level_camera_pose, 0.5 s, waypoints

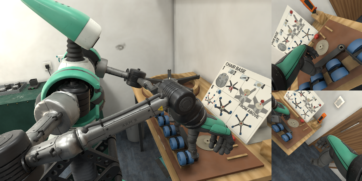R 148 373 404, -1 100 0, 90 1 43, 49, tips 15 15 124, 21 79 125, 4 79 125, -13 80 122, -28 81 109. L 171 545 716, -2 98 18, -99 0 -10, 39, tips 15 -20 124, 21 -73 125, 4 -74 125, -12 -74 122, -27 -77 109. Base. Camera 637, -4 41 91, 100 9 0
R537593351499600500590501543049t500500500i500500500m500500500r500500500l500500500 L543636429498598518401500490039t500500500i500500500m500500500r500500500l500500500 B500500500

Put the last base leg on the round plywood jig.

R537593351499600500590501543050 L544650431497599517400498491039m500501500r500502500l500502500
